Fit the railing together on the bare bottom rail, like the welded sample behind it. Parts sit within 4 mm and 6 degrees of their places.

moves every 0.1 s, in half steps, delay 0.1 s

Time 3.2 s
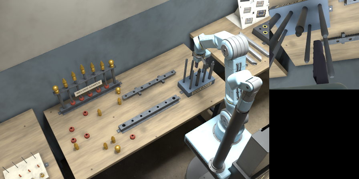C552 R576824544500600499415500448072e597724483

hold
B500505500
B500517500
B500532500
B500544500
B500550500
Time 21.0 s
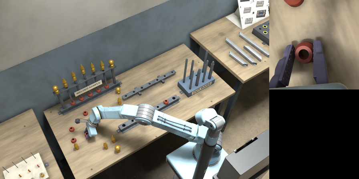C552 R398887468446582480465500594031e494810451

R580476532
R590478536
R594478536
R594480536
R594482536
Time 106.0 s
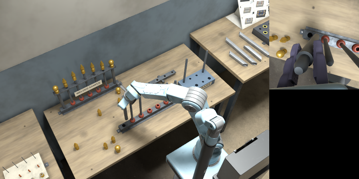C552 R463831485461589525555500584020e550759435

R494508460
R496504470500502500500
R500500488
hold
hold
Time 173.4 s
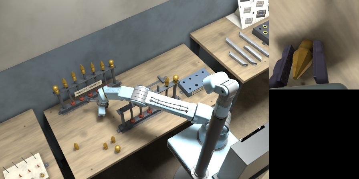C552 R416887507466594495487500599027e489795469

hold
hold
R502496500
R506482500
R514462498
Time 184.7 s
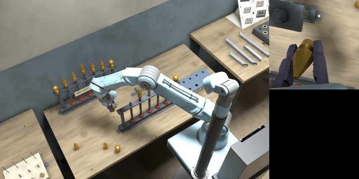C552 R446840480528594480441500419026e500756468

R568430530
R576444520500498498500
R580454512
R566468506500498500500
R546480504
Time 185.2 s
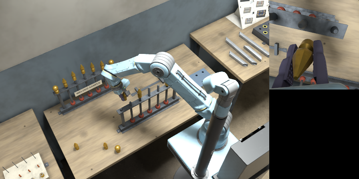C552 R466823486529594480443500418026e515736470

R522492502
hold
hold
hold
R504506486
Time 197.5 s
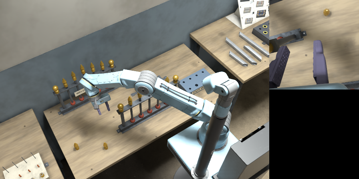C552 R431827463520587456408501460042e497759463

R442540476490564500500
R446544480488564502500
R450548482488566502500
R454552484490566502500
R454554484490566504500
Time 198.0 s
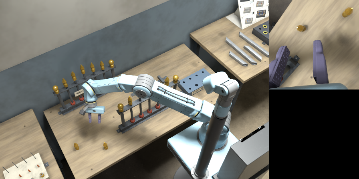C552 R416839456490582444402501519042e494766463

R454554486490568506500
R454554488490566506500
R452558488492564508500
R448564488494564510500
R448566490494564510500
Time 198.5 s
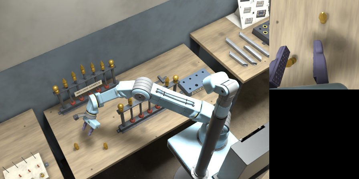C552 R402854452453576455431501573042e492768460

R446570490496560508500
R454564490498550508500
R466548494500534506500
R482528500500518502500
hold
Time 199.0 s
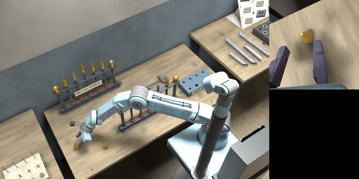C552 R390870450433571478468500595042e487780457

R500504500500502502500
hold
hold
hold
R496516498
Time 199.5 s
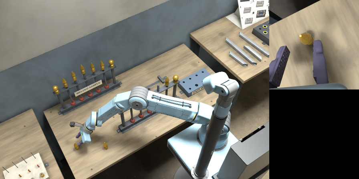C552 R390871450433571479470500595042e487782457

R494536494
R492550492
R490552492
R486548490
R482544488
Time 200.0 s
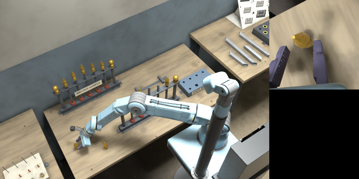C552 R388882448433571479470500595042e485792456

R482532490
R486524490
R490514494
R492510494
hold
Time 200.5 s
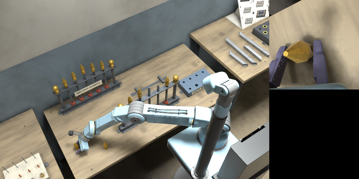C552 R384889445433571479470500595042e484803450

R500502498
hold
R500500500500500500460
R500500500500500500460
R500500500500500500461
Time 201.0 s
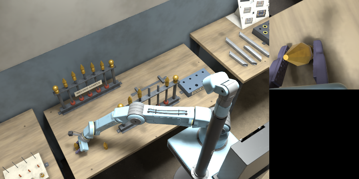C552 R384889445433571479470500595034e483804449

hold
hold
hold
R500496500
R504474502
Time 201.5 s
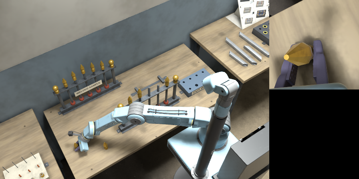C552 R384889445433571479470500595023e483804449

R510448506500498500500
R524424514500496500500
R540414518500494498500
R554412522500492498500
R562414526500490500500e538394552
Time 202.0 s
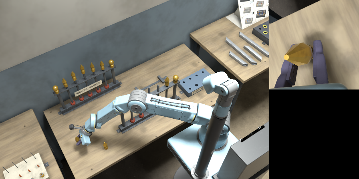C552 R390872448433571477467500594023e486786455

R564418530498490500500e544402548
R566420528498490500500e548408542
R568422528500488498500e552412536
R570424530500488498500e554416530
R572426532500488500500e556420522
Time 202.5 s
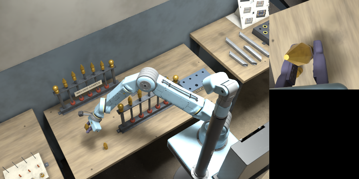C552 R408850456436571470457500590023e498760468

R572428530500488500500e558424516
R572430530498488498500
R574430532498488498500
R576432532500488500500
R576434532500486500500
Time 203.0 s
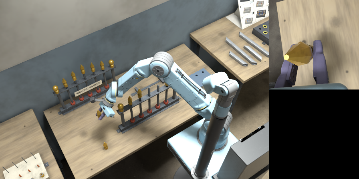C552 R428830465440571463448500585023e515739473

R578436532500486500500
R582438532498488498500
R586440532498486498500
R586446532500486500500
R590452532500488500500
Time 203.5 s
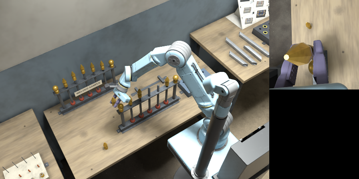C552 R450813473445571455437500578023e533724474

R594460532500488498500
R594468538500488498500
R594476544498488500500
R592488552498488500500
R588500558500490498500
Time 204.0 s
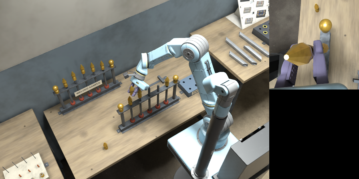C552 R476804483450570450429500571023e550715473

R580514566500490498500
R572526572498492500500
R566534576498492500500
R558532568500494500500
R544524552500496498500
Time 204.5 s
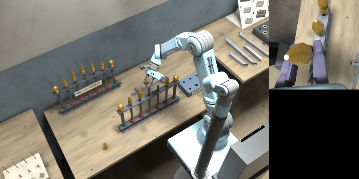C552 R496809502454570445423500564023e558717483

R530516536
R514510516500498500500
R504502504
hold
hold
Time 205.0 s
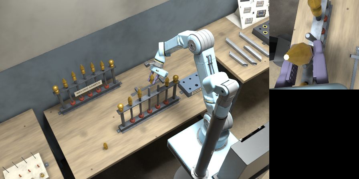C552 R501812508455570444422500563023e560720490

R488504484
R478508470
R478512468
R484512478
R492512490
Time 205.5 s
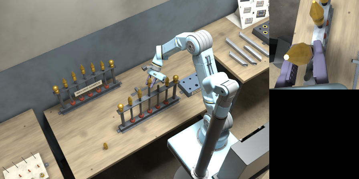C552 R497815503456570444422500563023e558720488

R498512496
R500512500
R500512500
R500514500
R502514500
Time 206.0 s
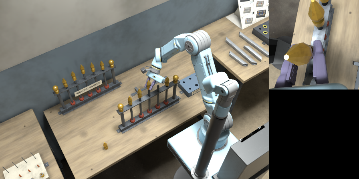C552 R496818502456570444422501563023e556722490

R502516500
R500516500
R500510500
hold
hold
R500504500500500500516
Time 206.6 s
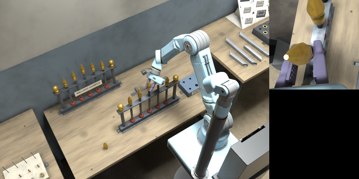C552 R496821502455570444422501563023e555723491

hold
hold
hold
R500498502
R502490510
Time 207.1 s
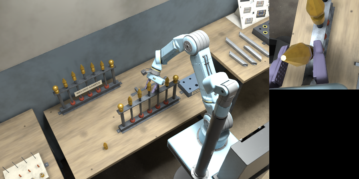C552 R496822502455570444422501563039e555724492

R506478518
R512464524
R512456522
R496462506502502498500
R476470486504504498504
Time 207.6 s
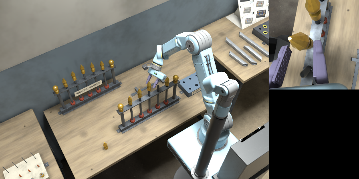C552 R498815507455570444422501563039e558721490

R452470462504506496500
R436468446506508494500
R428474438508510492500
R428484436510512492500
R432500434510514492500
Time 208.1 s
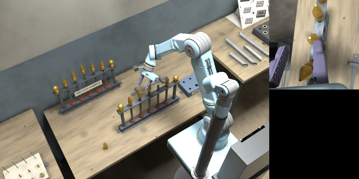C552 R485806496456575451426501568043e553716478

R438516434510514490500
R438532432510514488500
R440544430510516488500
R444556432510516488500
R450562436510516488500
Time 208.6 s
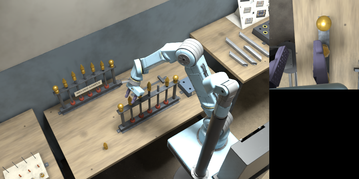C552 R467812477458584465437501577043e542715466

R448568438510516488500
R448570444510516488500
R446576450508514488500
R448580456508512488500
R446584464506510490500
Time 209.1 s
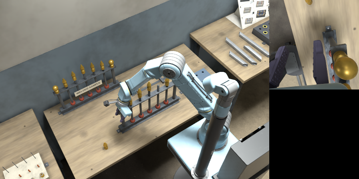C552 R453831461465591478449501586043e523724456

R446586468504510492500
R446588476504506494500
R446588478502502498500
R448586480
R452580484
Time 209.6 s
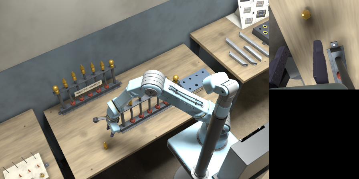C552 R438855453470594485455500589043e502743447

R462560488
R474538492
R488516498
hold
hold
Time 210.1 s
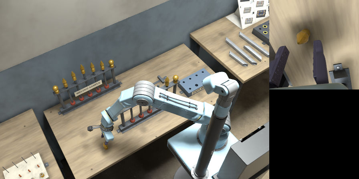C552 R429870449470594485455500589043e494757446

hold
R500524494
R500546490
R500556488
R500556488
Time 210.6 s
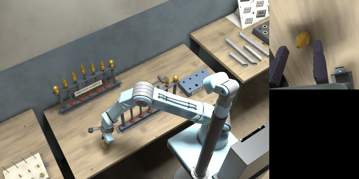C552 R429875448470594484455500589043e492761446

R498548490
R498536492
R502526492
R502516494
R502508496
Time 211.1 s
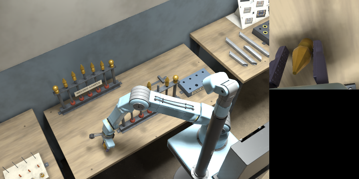C552 R429886446470594485455500589043e489770448

hold
R500500500
R500500500500500500460
R500500500500500500460
R500500500500500500460
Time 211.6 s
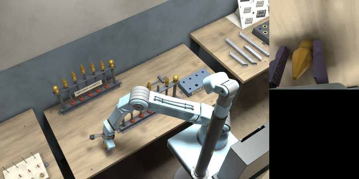C552 R430888445470594484455500589040e489770448

hold
hold
hold
R500496502
R500474502
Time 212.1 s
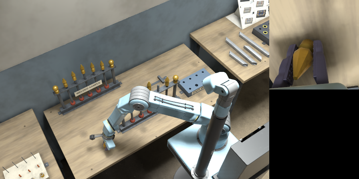C552 R430887445470594484455500589026e489770448

R504448500e516456494
R516430502e524438498
R528420508500502500500
R542418514
R554420518
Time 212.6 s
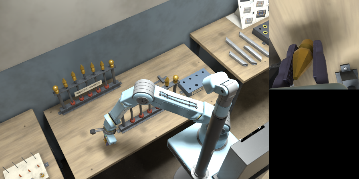C552 R434871447469594485456500590026e494757448

R566426522
R574430522500502498500
R578436524
R580440526500502500500
R582444528
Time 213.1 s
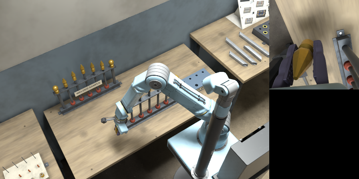C552 R453851453469594485457500590026e509736453

R582446530498502498500
R584446532
R584450536500502500500
R584452542
R582456546500502500500
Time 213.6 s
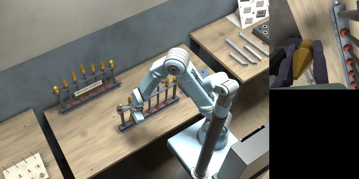C552 R476837462469594486458500591026e530720459

R580462552500502498500
R578466558500502498500
R574468564
R570470570500502500500
R564472578
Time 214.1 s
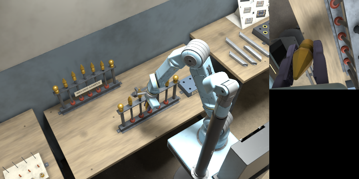C552 R497827477469594486460500591026e549710461

R558472582500502500500
R550474588
R544476590500502500500e526502528
R538478588e520506530
R534480584500502498500e514508528
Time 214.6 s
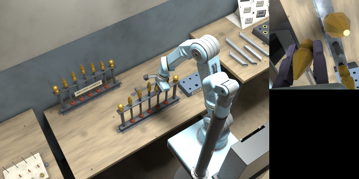C552 R511819500468594486461500592026e559708466

R524484562
R516490542
R508494520
hold
hold
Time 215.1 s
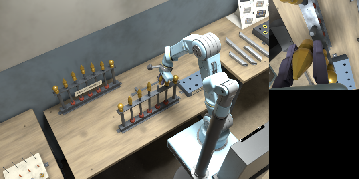C552 R516816513469594486462501592026e562710471

hold
R484506500
R472512502
R478518502
R490518500
R498514500
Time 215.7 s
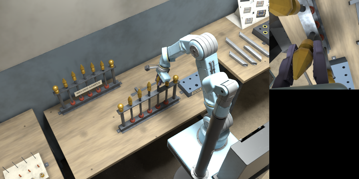C552 R512819513469594486462501592026e559712473

R498510500
R500510500
R500510500
R500512500
R500516500
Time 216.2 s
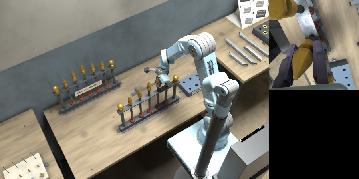C552 R512822513469594486462501592026e558713475

R500516500
R500514500
R502508500
hold
R500506500
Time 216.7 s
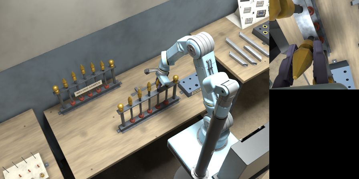C552 R512825513469594486462501592026e557714477

hold
R500506500500500500513
hold
hold
hold
R500498500
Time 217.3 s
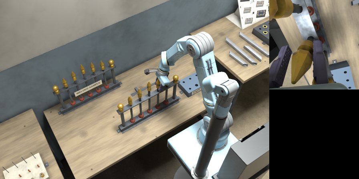C552 R512826513469594486462501592039e557715478

R498488504
R498474508
R502458508
R506446508
R510438506
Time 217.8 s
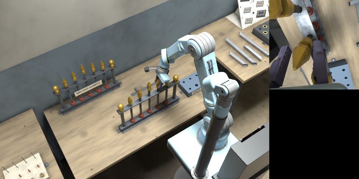C552 R512821514469594486462501592039e558713475

R514440504
R528450492
R540464482
R554478474
R562490472
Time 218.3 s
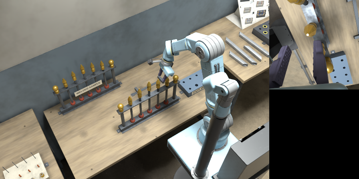C552 R518806513468594486462501592039e565707465

R552498476
R536500482
R516502490
R506500498
hold
